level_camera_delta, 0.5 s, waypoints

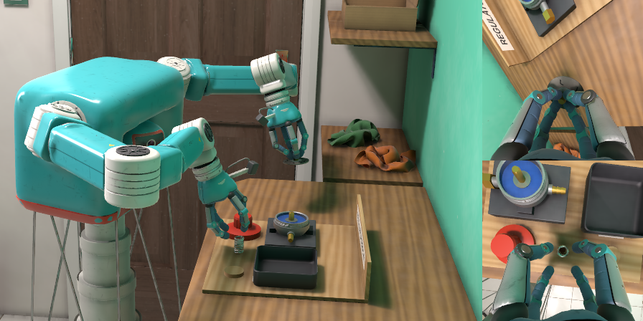R 0 661 1544, 41 91 0, -63 29 -73, 43, tips 0 -28 123, 28 0 123, 0 29 123, -29 0 123. L 144 586 1825, 33 92 -22, -93 29 -21, 7, tips 0 10 123, 10 0 123, 0 -11 123, -10 0 123. Base. Camera 1560, 1 32 95, 100 -2 0

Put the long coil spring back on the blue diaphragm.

R509528500500500500484t500510500i491500500m500493500r507500500 L500500500500500500493t500492496i486500492m500514492r514500492 B500500500
